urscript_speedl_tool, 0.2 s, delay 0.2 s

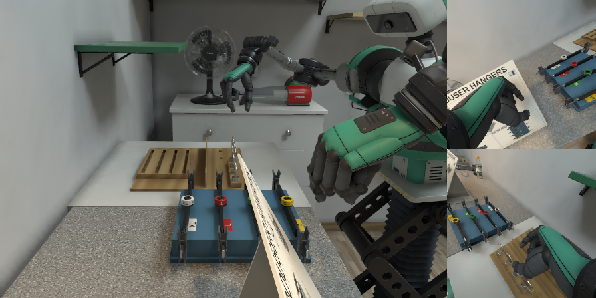R 52 208 1067, 16 93 -33, -85 -4 -52, 20, tips 15 23 124, 15 72 126, 6 43 74, -10 40 66, -22 38 59. L 154 203 457, -4 97 25, 100 4 2, 12, tips 15 -28 124, 15 -66 125, 7 -43 74, -10 -41 66, -21 -40 59. Base. Camera 421, 1 30 95, 100 -2 0

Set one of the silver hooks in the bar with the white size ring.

speedl(in_tool([-0.210, -0.045, 0.046, -0.08, 0.29, 0.20]), a=5) # right
rq_move(202) # right
set_thumb([0.000, 0.000, 0.000]) # right
set_index([0.000, 0.000, 0.000]) # right
set_middle([0.000, 0.000, 0.000]) # right
set_ring([0.000, 0.000, 0.000]) # right
set_little([0.000, 0.000, 0.000]) # right
speedl(in_tool([0.000, 0.000, 0.000, 0.00, 0.00, 0.00]), a=5) # left
rq_move(222) # left
set_thumb([0.000, 0.000, 0.000]) # left
set_index([0.000, 0.000, 0.000]) # left
set_middle([0.000, 0.000, 0.000]) # left
set_ring([0.000, 0.000, 0.000]) # left
set_little([0.000, 0.000, 0.000]) # left
set_base([0.000, 0.000, 0.00])
